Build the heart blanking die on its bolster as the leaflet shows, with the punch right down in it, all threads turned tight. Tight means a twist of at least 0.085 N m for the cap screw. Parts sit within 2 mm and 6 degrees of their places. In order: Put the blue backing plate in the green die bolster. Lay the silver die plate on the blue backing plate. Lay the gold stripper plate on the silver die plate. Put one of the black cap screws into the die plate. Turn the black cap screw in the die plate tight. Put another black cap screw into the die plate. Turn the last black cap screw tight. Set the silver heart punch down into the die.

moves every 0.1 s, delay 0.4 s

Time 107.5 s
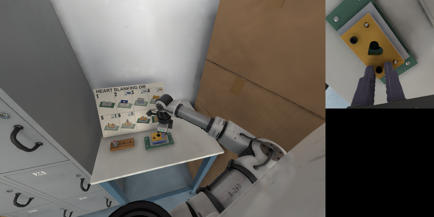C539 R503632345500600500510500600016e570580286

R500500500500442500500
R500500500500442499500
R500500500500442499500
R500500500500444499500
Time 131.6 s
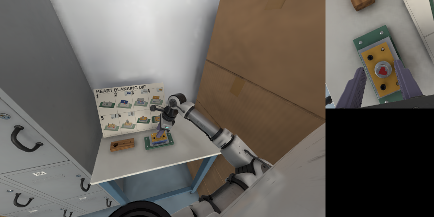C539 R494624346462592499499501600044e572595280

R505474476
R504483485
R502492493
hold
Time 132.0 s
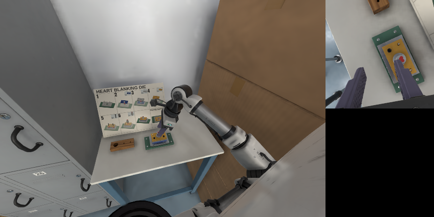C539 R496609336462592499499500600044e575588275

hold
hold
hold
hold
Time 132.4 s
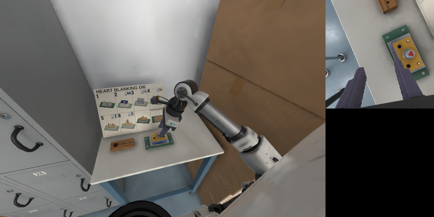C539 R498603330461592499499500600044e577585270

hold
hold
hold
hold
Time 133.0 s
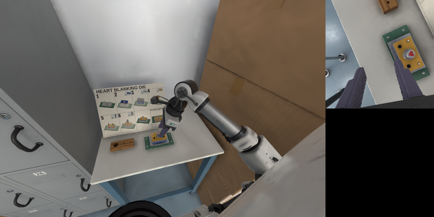C539 R498603330461592499499501600044e577585271

done
